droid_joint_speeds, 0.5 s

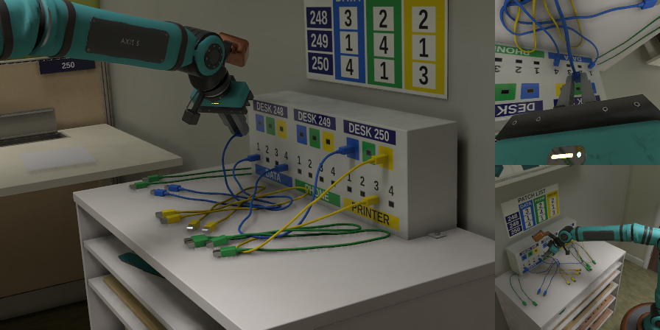R joints -8 5 97 11 38 -15, 838 129 152, 61 20 -76, -29 96 1, 13. Camera -194 -963 436, 67 70 -24, 71 -70 -6

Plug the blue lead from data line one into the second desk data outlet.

[0.02, 0.08, -0.08, -0.81, 0.15, 1.24, 1.00]
